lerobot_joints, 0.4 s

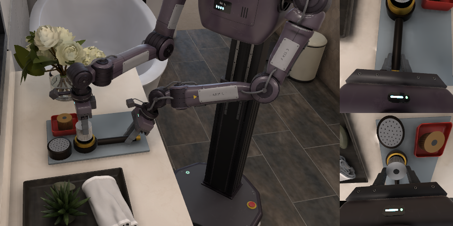R joints 16 4 7 81 18 -97 14, 522 -319 110, -1 0 -100, -63 -77 0, 54. L joints 24 -4 -76 64 -4 -47 41, 409 -214 27, 40 -37 -84, -68 -73 0, 24. Torso joints 898. Base. Camera 1317 484 1057, -68 -39 -62, -54 84 6
{"right_j1.pos": 15.5, "right_j2.pos": 4.1, "right_j3.pos": 6.6, "right_j4.pos": 80.6, "right_j5.pos": 17.9, "right_j6.pos": -97.0, "right_j7.pos": 14.1, "right_grip.pos": 49, "left_j1.pos": 24.1, "left_j2.pos": -4.2, "left_j3.pos": -76.2, "left_j4.pos": 64.1, "left_j5.pos": -3.9, "left_j6.pos": -46.5, "left_j7.pos": 41.3, "left_grip.pos": 22, "t1.pos": 898.3, "forward.pos": 0.0, "left.pos": 0.0, "turn_left.pos": 0.0}

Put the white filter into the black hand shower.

{"right_j1.pos": 15.6, "right_j2.pos": 3.9, "right_j3.pos": 6.7, "right_j4.pos": 79.6, "right_j5.pos": 18.0, "right_j6.pos": -96.0, "right_j7.pos": 14.2, "right_grip.pos": 46, "left_j1.pos": 24.1, "left_j2.pos": -4.1, "left_j3.pos": -76.2, "left_j4.pos": 64.0, "left_j5.pos": -3.9, "left_j6.pos": -46.2, "left_j7.pos": 41.4, "left_grip.pos": 12, "t1.pos": 898.2, "forward.pos": -0.1, "left.pos": 0.2, "turn_left.pos": 0.0}
